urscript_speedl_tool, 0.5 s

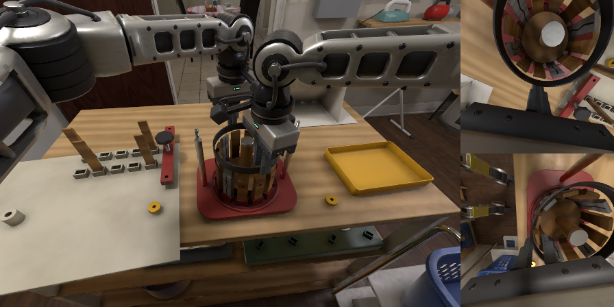R 66 299 277, 0 100 0, -38 0 93, 20. L 6 298 425, 0 100 1, -92 0 -38, 0. Base. Head 5 44. Camera 463, 0 70 72, 100 0 0

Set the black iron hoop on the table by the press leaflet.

speedl(in_tool([0.001, -0.015, -0.010, 0.01, 0.00, -0.01]), a=5) # right
rq_move(255) # right
speedl(in_tool([0.001, -0.001, -0.010, 0.00, 0.00, 0.00]), a=5) # left
rq_move(254) # left
set_base([0.000, 0.000, 0.000])
set_head([0.00, 0.00])
